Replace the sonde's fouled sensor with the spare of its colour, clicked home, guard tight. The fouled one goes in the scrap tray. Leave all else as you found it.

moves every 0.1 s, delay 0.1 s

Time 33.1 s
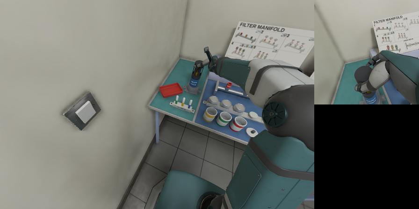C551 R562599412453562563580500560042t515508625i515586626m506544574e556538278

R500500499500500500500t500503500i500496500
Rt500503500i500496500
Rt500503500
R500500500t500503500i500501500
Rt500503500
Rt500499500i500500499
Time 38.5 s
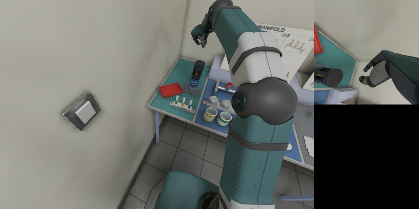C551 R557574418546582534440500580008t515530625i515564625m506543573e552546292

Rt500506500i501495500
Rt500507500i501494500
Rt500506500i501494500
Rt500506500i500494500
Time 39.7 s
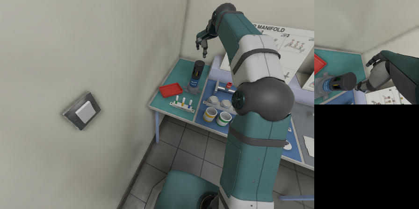C551 R560585414515599507487495599044t515506625i515588625m506544574e555548295

R507519496495520515500
R505513497497513509500
R503506498499506504500
R501501499500502501500
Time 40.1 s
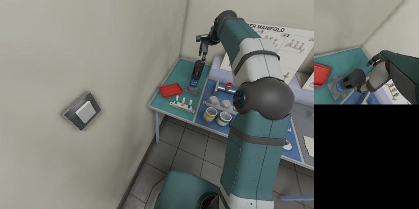C551 R562591413500600500508500600045t515506624i515588625m506544574e556549296

hold
hold
R500510500t500502500i500498500
R500519499t500506500i500494500
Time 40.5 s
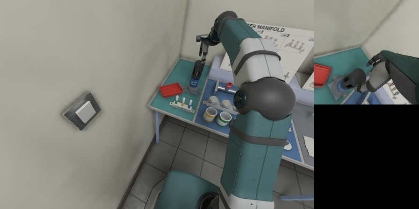C551 R562592413500600500508500600045t515506624i515588625m506544574e556549296

R500521499i500494500
R501516500t500505500i500494500
R501509500t500504500i500494500
R500504500i500499500
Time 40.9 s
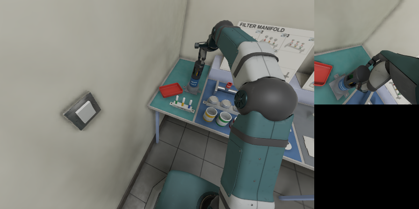C551 R562599413500600500508500600037t515511624i515582625m506544574e556548295

Ri500497500
Rt501508500i501490500m500500497
Rt501514499i501484499
Rt501515498i501484498m500500497
R500501500500501501500t501516498i501483498m500500497
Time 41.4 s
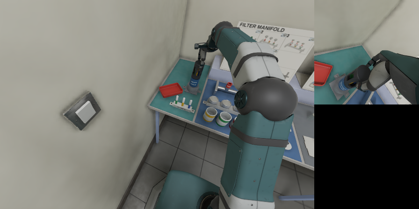C551 R562599413500600500508500600035t515513625i515581626m506544572e556548295

R501501499500507505500t502516498m500500497
R502500499501514510500m500500497
R503501499504521515500m500500497
R504501498506525518500
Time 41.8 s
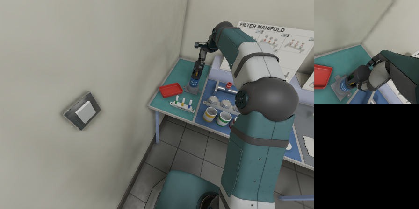C551 R562599413491600502521500598034t514513624i515580625m506544568e556547294

R504501497507524518500m500500497
R503502497507521516500
R502501497507517513500m500500497
R502501498506512510500
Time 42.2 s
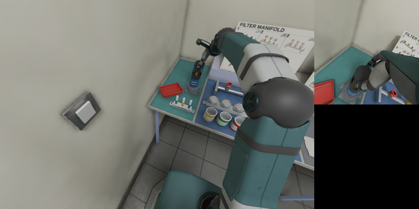C551 R562599412470594518551500586034t515513624i515580626m506544565e556543288

R501501499504507506500
Rm500501499
hold
hold
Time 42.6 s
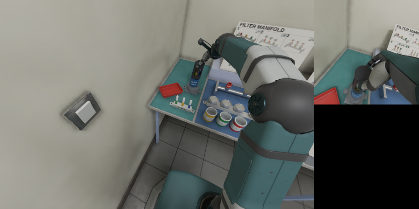C551 R562599412466590525558500581034t515513624i515580626m506544563e556542286

R499500501495491492500
R498499503491480484500
R496499504489471477500
R495499503490465474500
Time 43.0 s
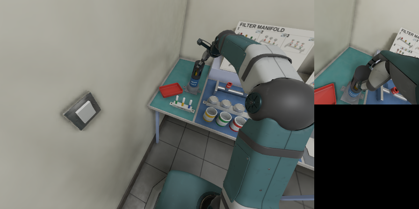C551 R562599412476596512543499590034t516513624i515580626m506545563e557545291

R494500502493462472500
R493500500497461471500
R493501498502460471500t498516498
R494502497506461470500
